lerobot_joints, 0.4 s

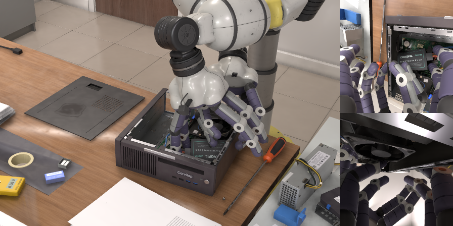R joints 88 -13 -111 62 36 -41 -13, 902 366 99, 72 44 -54, -56 82 -8, 48, tips 29 -37 235, 29 36 235, -29 36 234, -29 -36 235. L joints 82 5 -67 26 -131 106 -59, 936 359 86, -14 35 -92, 22 -90 -38, 202, tips 29 116 235, 29 -115 234, -29 -115 235, -29 115 235. Torso joints 590. Camera 1924 924 930, -67 -50 -55, -61 79 2
{"right_j1.pos": 88.1, "right_j2.pos": -13.5, "right_j3.pos": -111.1, "right_j4.pos": 62.3, "right_j5.pos": 36.2, "right_j6.pos": -40.9, "right_j7.pos": -13.5, "right_grip.pos": 24, "right_thumb_x.pos": 29.2, "right_thumb_y.pos": -37.5, "right_thumb_z.pos": 235.2, "right_index_x.pos": 29.5, "right_index_y.pos": 36.0, "right_index_z.pos": 234.8, "right_middle_x.pos": -29.5, "right_middle_y.pos": 35.6, "right_middle_z.pos": 234.3, "right_ring_x.pos": -29.5, "right_ring_y.pos": -35.5, "right_ring_z.pos": 234.5, "left_j1.pos": 81.6, "left_j2.pos": 4.6, "left_j3.pos": -66.9, "left_j4.pos": 25.8, "left_j5.pos": -131.2, "left_j6.pos": 106.2, "left_j7.pos": -59.1, "left_grip.pos": 100, "left_thumb_x.pos": 29.4, "left_thumb_y.pos": 115.7, "left_thumb_z.pos": 234.6, "left_index_x.pos": 29.5, "left_index_y.pos": -115.1, "left_index_z.pos": 234.5, "left_middle_x.pos": -29.5, "left_middle_y.pos": -115.0, "left_middle_z.pos": 234.8, "left_ring_x.pos": -29.5, "left_ring_y.pos": 115.0, "left_ring_z.pos": 234.6, "t1.pos": 589.9}

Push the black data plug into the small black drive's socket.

{"right_j1.pos": 88.3, "right_j2.pos": -13.6, "right_j3.pos": -110.5, "right_j4.pos": 62.7, "right_j5.pos": 35.7, "right_j6.pos": -42.4, "right_j7.pos": -12.2, "right_grip.pos": 23, "right_thumb_x.pos": 28.9, "right_thumb_y.pos": -36.0, "right_thumb_z.pos": 234.2, "right_index_x.pos": 29.5, "right_index_y.pos": 36.5, "right_index_z.pos": 234.8, "right_middle_x.pos": -29.5, "right_middle_y.pos": 36.1, "right_middle_z.pos": 234.4, "right_ring_x.pos": -29.5, "right_ring_y.pos": -36.0, "right_ring_z.pos": 234.6, "left_j1.pos": 81.7, "left_j2.pos": 4.4, "left_j3.pos": -67.0, "left_j4.pos": 25.4, "left_j5.pos": -131.3, "left_j6.pos": 106.2, "left_j7.pos": -59.3, "left_grip.pos": 100, "left_thumb_x.pos": 29.2, "left_thumb_y.pos": 115.9, "left_thumb_z.pos": 235.0, "left_index_x.pos": 29.5, "left_index_y.pos": -115.1, "left_index_z.pos": 234.5, "left_middle_x.pos": -29.5, "left_middle_y.pos": -115.3, "left_middle_z.pos": 234.2, "left_ring_x.pos": -29.5, "left_ring_y.pos": 115.1, "left_ring_z.pos": 235.0, "t1.pos": 589.9}
